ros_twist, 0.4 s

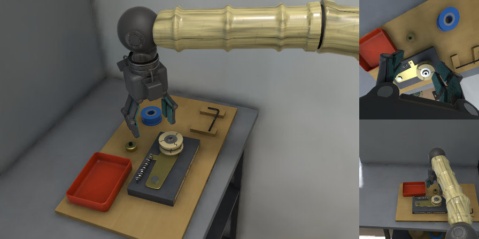R 790 255 125, 2 0 -100, 24 -97 0, 78. Camera 142 322 660, 75 -16 -64, -24 -97 -5

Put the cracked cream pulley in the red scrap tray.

twist: {linear: {x: -0.056, y: -0.080, z: -0.092}, angular: {x: 0.00, y: 0.01, z: 0.47}}
gripper: {position: 0.078}
